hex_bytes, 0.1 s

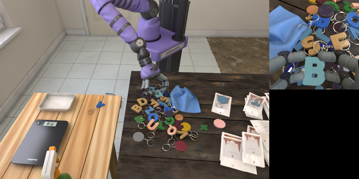R 99 621 642, 37 71 -60, -88 6 -47, 17, tips 18 -20 129, 18 13 128, -18 24 130, -18 -23 130. Camera 1379, -2 67 74, 100 3 0

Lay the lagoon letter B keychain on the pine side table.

8087FF7F6800800800DD9800800800800800800800800800800800800
